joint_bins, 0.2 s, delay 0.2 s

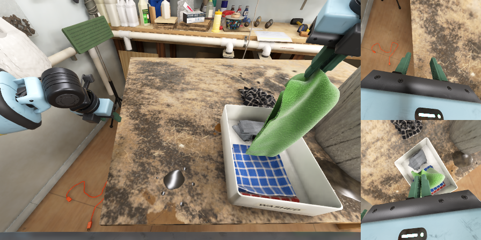R joints 154 53 -97 112 -79 103 -95, 462 -292 338, 30 -17 -94, -49 -87 0, 6. L joints 115 57 -91 115 70 -75 56, 539 262 111, 41 -4 -91, -8 -100 0, 50. Torso joints 424. Base. Head 0 47. Camera 184 0 482, 68 0 -73, 0 -100 0

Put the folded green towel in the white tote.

126 121 123 114 125 125 126 8 127 128 127 127 128 129 128 115 129 128 128 128 128 128
